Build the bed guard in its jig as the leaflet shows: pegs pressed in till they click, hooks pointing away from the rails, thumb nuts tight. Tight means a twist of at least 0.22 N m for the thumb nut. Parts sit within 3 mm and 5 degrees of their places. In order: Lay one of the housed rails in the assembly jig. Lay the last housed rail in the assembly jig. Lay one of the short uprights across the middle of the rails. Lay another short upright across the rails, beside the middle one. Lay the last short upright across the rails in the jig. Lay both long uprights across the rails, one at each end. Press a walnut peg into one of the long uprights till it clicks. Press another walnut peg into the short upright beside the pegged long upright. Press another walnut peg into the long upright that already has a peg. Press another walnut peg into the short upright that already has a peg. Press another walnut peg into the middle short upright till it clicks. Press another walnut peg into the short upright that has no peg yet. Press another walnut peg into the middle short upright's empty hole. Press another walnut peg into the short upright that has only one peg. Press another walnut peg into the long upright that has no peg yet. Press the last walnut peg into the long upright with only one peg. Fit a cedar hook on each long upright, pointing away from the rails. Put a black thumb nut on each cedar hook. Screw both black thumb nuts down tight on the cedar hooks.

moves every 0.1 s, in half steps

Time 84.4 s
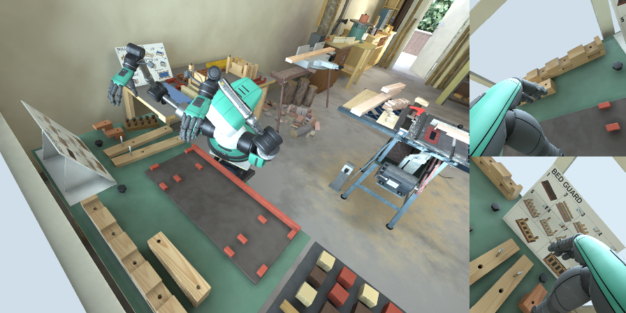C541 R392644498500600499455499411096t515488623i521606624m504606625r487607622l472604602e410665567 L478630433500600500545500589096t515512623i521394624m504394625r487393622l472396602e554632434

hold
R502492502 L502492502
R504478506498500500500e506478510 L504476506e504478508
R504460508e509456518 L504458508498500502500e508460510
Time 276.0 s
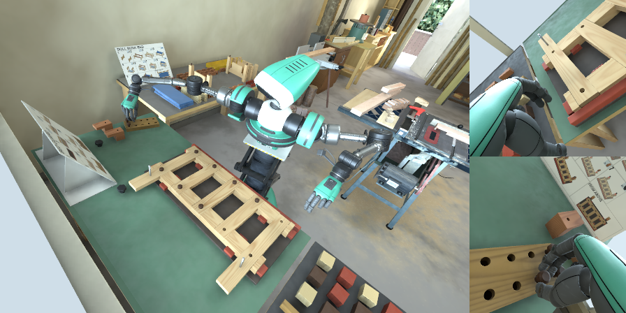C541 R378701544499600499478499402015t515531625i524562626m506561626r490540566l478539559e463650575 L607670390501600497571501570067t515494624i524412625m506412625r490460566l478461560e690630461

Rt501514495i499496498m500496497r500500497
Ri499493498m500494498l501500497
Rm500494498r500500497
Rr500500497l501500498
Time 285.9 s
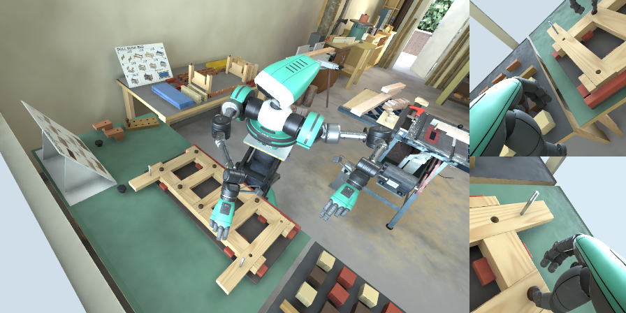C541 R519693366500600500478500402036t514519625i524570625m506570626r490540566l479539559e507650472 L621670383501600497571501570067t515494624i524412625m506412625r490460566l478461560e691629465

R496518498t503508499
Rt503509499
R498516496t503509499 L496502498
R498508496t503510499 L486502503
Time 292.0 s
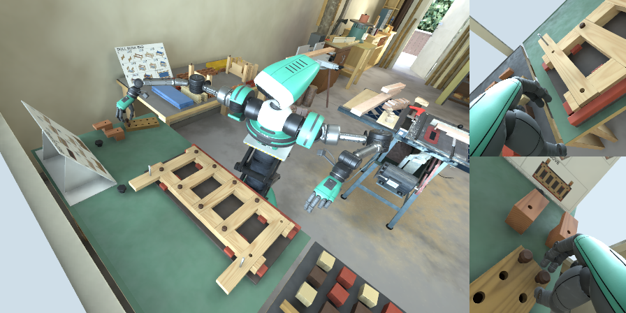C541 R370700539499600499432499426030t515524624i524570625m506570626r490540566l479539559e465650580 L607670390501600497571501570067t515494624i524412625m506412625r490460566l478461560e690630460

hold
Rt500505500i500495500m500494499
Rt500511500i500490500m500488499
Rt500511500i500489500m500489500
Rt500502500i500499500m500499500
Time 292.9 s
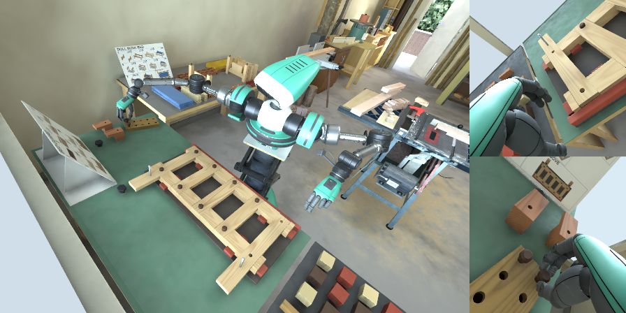C541 R370700539499600499432498426014t515534624i524563625m506561625r490540563l479539557e465650580 L607670390501600497571501570067t515494624i524412625m506412625r490460566l478461560e690630460

Rr500500497l501501498
Rt501511497i499493498l500500498
Rr500500497l500500498
Rl500500498
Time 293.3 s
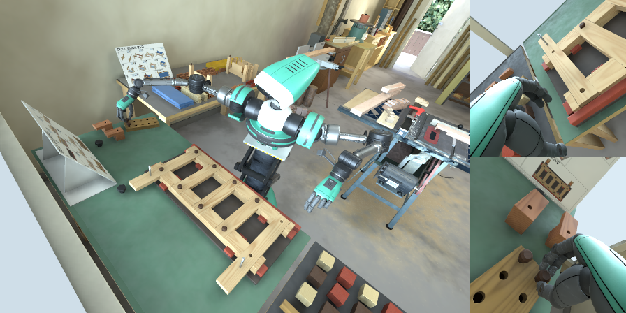C541 R370700539498600499432498426013t515533624i524562625m507561624r490540560l479540555e465650580 L607670390501600497571501570067t515494624i524412625m506412625r490460566l478461560e690630460

Rm499494498r500501497l500501498
hold
hold
R500500500r500501498l500501498
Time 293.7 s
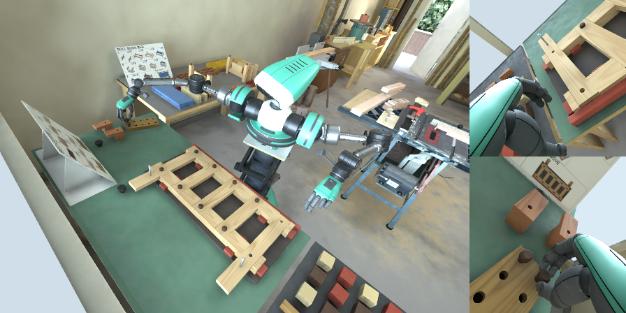C541 R370700539499600499432498426013t515533624i524562625m506560625r490541558l479541553e465650580 L607670390501600497571501570067t515494624i524412625m506412625r490460566l478461560e690630460

hold
hold
R500492500r499502499 L508498496
R500482498 L518498491
R502464496 L531500483
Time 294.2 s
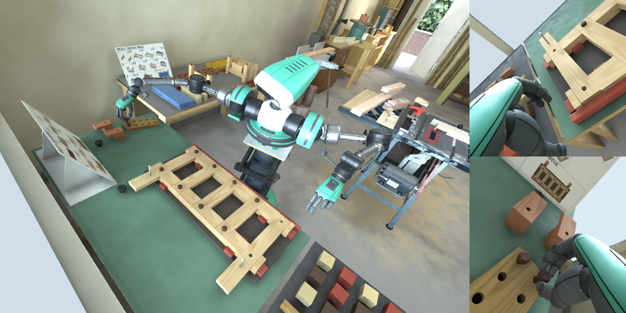C541 R370698539499600499432499426013t515533624i524562625m506560625r490543556l478541551e465650580 L609670389501600497571501570067t515494624i524412625m506412625r490460566l478461560e690630461

R510450490500498498500 L537500480
R525442475500494498500e507502512 L535498481
R540444458500490500500 L525498485
R557458440500486500500 L512500493
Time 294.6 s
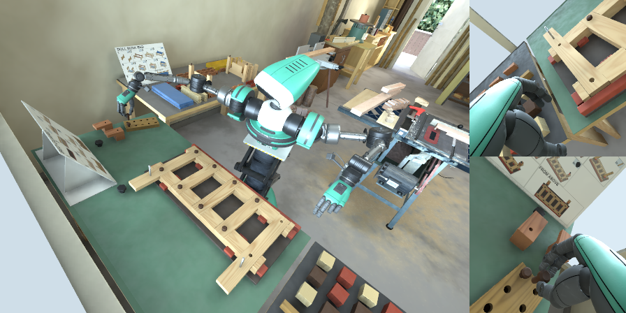C541 R375688534499600499435498424013t515533624i524562625m506560625r490543556l478541551e467650582 L615670386501600497571501570067t515494624i524412625m506412625r490460566l478461560e691629463

R571476427500482500500
R577490419500480500500
R580496417500480498500
R580498417500480498500
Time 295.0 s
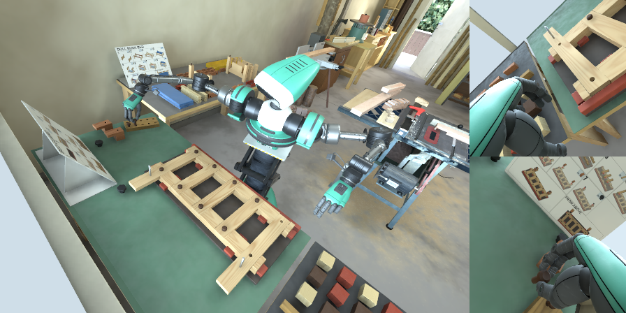C541 R390685518498600500446499416013t515533624i524562625m506560625r490543556l478541551e470649586 L616670386501600497571501570067t515494624i524412625m506412625r490460566l478461560e691629463

R581498417500480498500
R582498415498480498500e498506498
R580498415498480498500
R580498417500480500500t500512497
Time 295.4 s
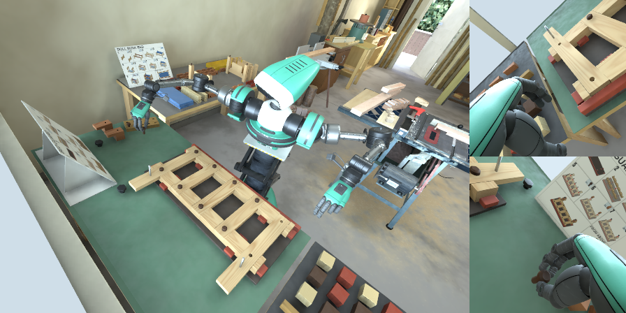C541 R408685499499600499459499409013t515533624i524562625m506560625r490543556l478541551e469650586 L616670386501600497571501570067t515494624i524412625m506412625r490460566l478461560e691629463

R580498417500480500500
R581498417500480498500
R580498417498480498500
R580498417498480500500
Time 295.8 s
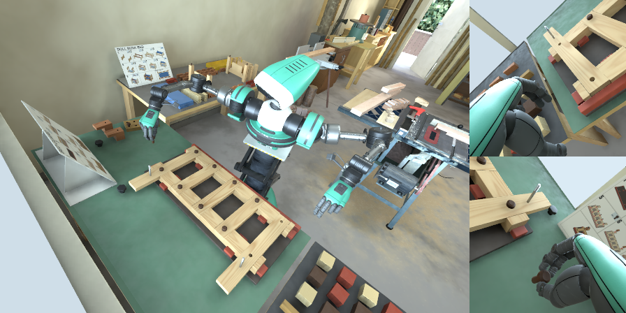C541 R424684482499600499473499404013t515533624i524562625m506560625r490543556l478541551e466649581 L616670386501600497571501570067t515494624i524412625m506412625r490460566l478461560e691629464

R580498417500480500500
R580498417500480500500
R580498415500480498500
R580498417498480498500
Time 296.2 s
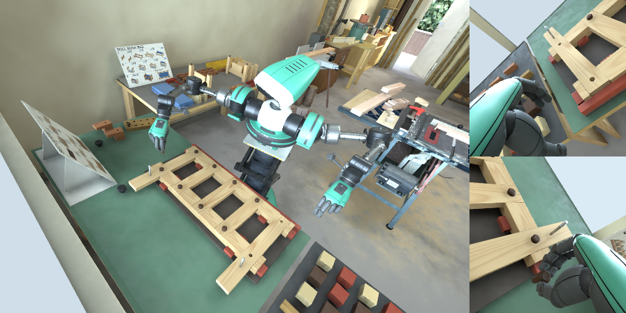C541 R441684465499600500487500401013t515533624i524562625m506560625r490543556l478541551e461649572 L616670386501600497571501570067t515494624i524412625m506412625r490460566l478461560e691629464

R581496417498480500500
R581496417498480500500e477492431
R581498417500480500500e481492423
R580496417500480500500e485494421
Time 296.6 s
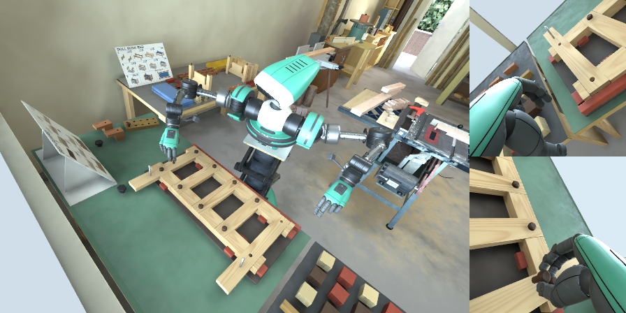C541 R458683448499600499501499400013t515533624i524562625m506560625r490543556l478541551e457648557 L616670386501600497571501570067t515494624i524412625m506412625r490460566l478461560e691629464

R580500417500480500500e489498415
R578498417498480500500e494496412
R580500417498480500500
R581498417498480500500
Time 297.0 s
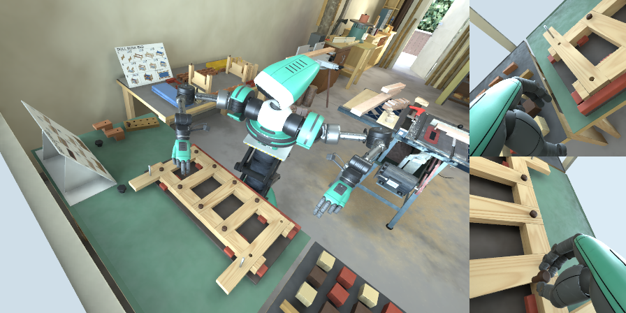C541 R474684431500600499516499401013t515533624i524562625m506560625r490543556l478541551e455648539 L616670386502600497571501570067t515494624i524412625m506412625r490460566l478461560e691629463

R580494417498480500500
R579496419500480500500
R581496417500482500500e528492401
R581498417498482500500e534492405
